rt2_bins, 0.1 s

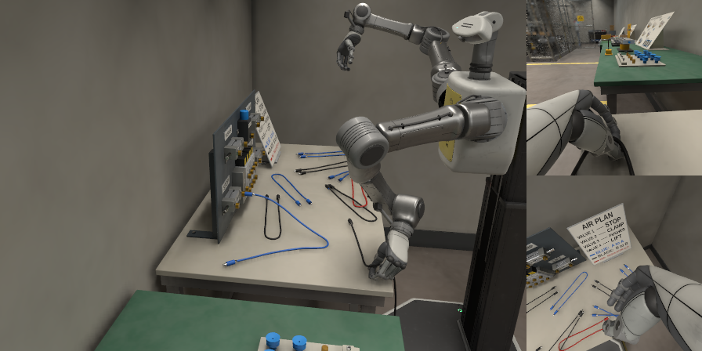R 464 -498 465, -13 74 -66, 60 -47 -64, 24, tips 15 30 134, 25 71 135, 6 70 135, -11 71 131. L 361 409 3, 54 13 -83, 22 -98 -1, 0, tips 19 -46 122, 22 -56 124, 7 -49 68, -11 -47 60. Base. Camera 471 1555 759, 16 -91 -37, -99 -17 0

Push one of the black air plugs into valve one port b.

0 128 128 128 128 128 128 196 128 128 128 128 128 128 128 128 128 128 128 128 128 128 128 128 128 128 255 128 128 128 128 128 128 128 128 128 128 128 128 128 128 128
